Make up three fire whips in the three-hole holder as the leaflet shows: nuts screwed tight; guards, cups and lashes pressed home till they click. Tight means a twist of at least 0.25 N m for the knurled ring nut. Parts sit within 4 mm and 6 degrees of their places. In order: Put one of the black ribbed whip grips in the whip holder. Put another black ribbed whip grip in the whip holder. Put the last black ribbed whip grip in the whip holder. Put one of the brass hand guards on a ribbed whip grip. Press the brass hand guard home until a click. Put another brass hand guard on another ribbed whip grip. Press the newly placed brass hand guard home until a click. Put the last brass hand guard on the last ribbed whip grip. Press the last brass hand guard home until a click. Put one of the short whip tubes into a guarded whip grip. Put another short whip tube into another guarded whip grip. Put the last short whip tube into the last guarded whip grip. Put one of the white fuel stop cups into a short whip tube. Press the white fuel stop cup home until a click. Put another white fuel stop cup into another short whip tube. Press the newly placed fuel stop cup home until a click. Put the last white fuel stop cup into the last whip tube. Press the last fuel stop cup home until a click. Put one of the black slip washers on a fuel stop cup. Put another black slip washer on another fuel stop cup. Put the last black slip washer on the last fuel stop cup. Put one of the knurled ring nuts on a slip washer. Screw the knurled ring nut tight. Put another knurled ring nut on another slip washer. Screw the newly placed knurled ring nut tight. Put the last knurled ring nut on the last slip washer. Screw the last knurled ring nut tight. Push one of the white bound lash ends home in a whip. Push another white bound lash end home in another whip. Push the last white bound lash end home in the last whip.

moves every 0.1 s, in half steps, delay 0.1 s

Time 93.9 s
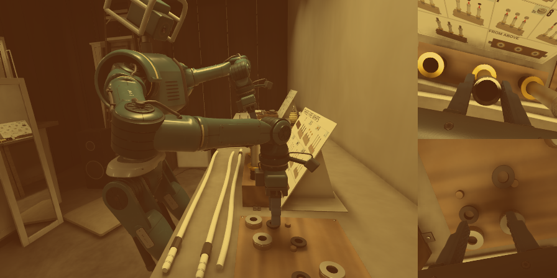C513 R535584384500600500484500401054e468517353 L541546467525597495482499402038e537483545

hold
hold
L501508502500500500518
hold
hold
hold
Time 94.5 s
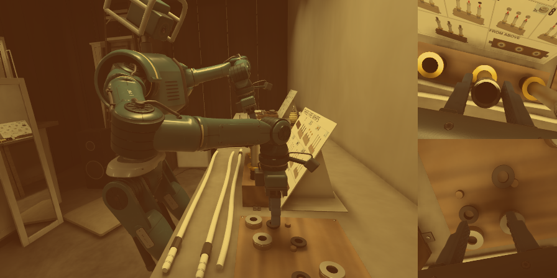C513 R535584384500600500484500401054e468518353 L541547467526597495482500402048e537483545

hold
hold
L500486500
L499464498
L509452509
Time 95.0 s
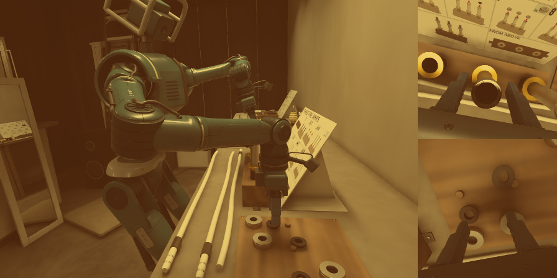C513 R535584384500600500484500401054e468518353 L541546467526597495482500402056e537483545

L523454529
L540458549499500498500
L553462565e480484568
L560468575499500498500
L563474578
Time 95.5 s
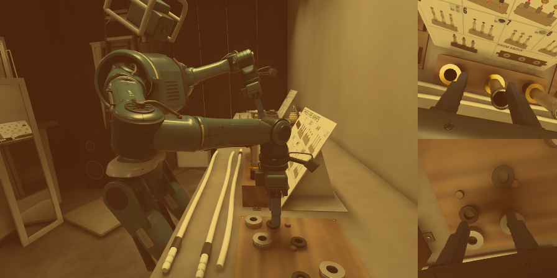C513 R535584384500600500484500401054e468518353 L549534477527596495482499402056e533477556

L564480580501500497500
L565486582
L565492582499500498500
L565498582
L566502583
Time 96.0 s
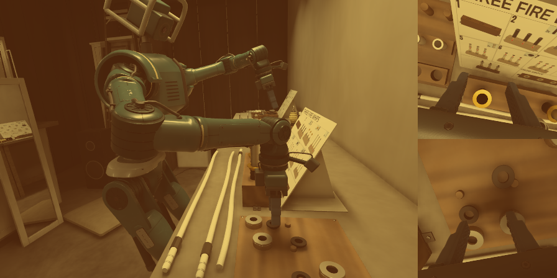C513 R535584384500600500484500401054e468518353 L569529502529596494482499402056e525481577

L566506583501500497500e478508536
L565510582
L565510582499500498500
L565514582
L565516582499498498500
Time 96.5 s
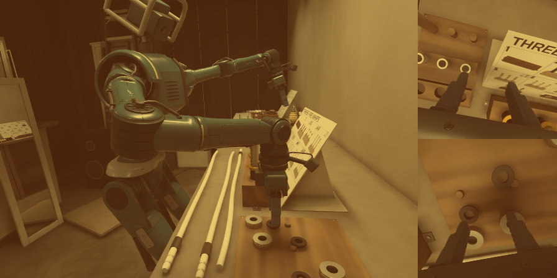C513 R535584384500600500484500401054e468518353 L586531523529595494482500402056e520484584

L563516582500498496500
L563516582
L565516582
L565516582499500498500
L563512578
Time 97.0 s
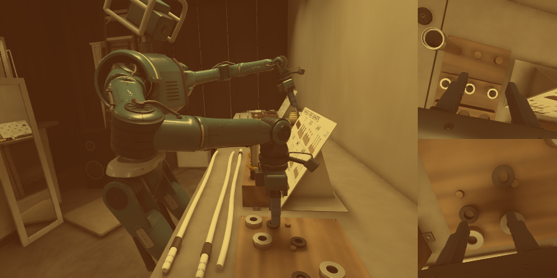C513 R535584384500600500484500401054e468518353 L606536548531595494483500402056e521489584

L562508576501500497500
L554504563501500497500
L537502544501500497500
L520500522
L508498507
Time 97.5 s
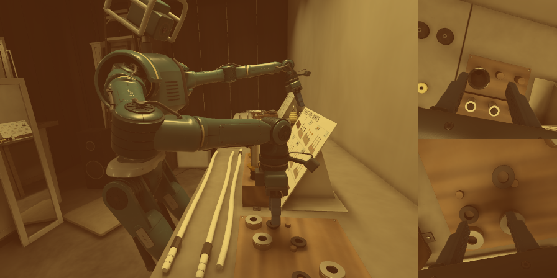C513 R535584384500600500484500401054e468518353 L619538565531595494482499402056e526490577

hold
L502500499
hold
hold
L501526502
L503552505
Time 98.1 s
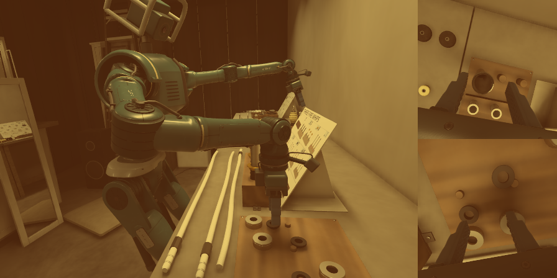C513 R535584384500600500484500401054e468518353 L620538566532595494482500402056e527490576

L503556505
L503542501
L500522500
L500506500
hold
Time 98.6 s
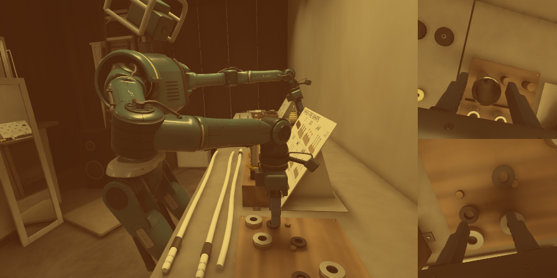C513 R535584384500600500484500401054e468518353 L620550567532595494482500402056e527495576

hold
L500502500500500500460
L500500500500500500460
L500500500500500500460
L500500500500500500460
L500500500500500500490
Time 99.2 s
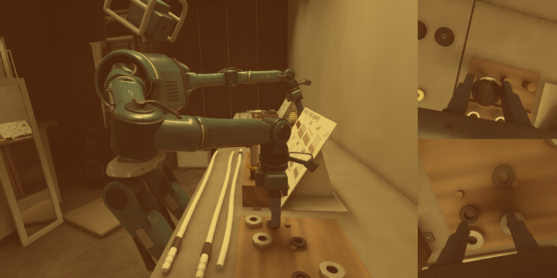C513 R535584384500600500484500401054e468518353 L620550567532595494482500402038e527495576

L500500500500500500490
L500490500500500500490
L500474500
L500458500
L499446498
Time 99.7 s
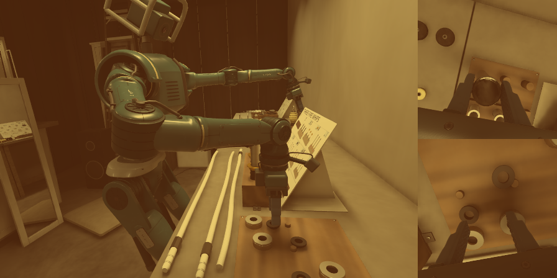C513 R535584384500600500484500401054e468518353 L620547567532595494482500402038e527494576

L488448490e490470512
L471456477496500500500
L449462461492500502500
L435462450492500502500
L427462443494500501500
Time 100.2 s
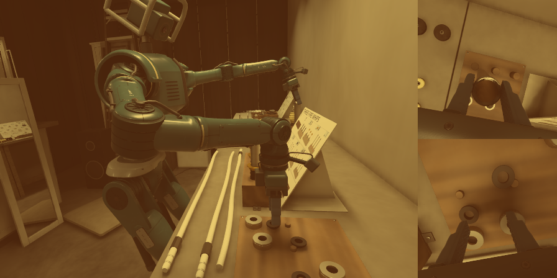C513 R535584384500600500484500401054e468518353 L610533559532594491483496402038e520487585

L424464442495500503500
L425464439495502503500
L425466439495502503500
L421468441495500503500
L421470441
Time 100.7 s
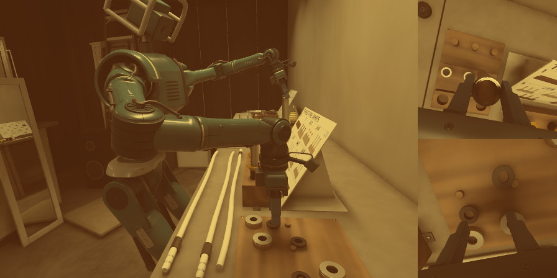C513 R535584384500600500484500401054e468518353 L592524544531594487482492402038e513485592

L421472441496500502500
L421474439495500503500e485486510
L421476439494500501500
L419478440494500501500
L417482441495500503500
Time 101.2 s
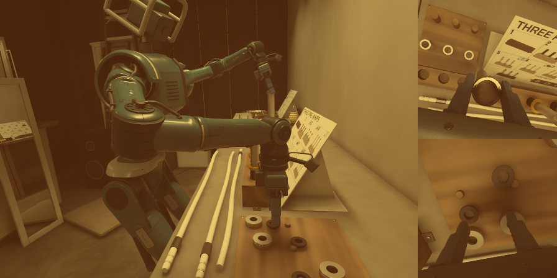C513 R535584384500600500484500401054e468518353 L570517528531594483483488402038e508483596

L417488441495502503500
L417494441494502501500
L418502443492500502500
L429506451493500504500
L446506462495500503500
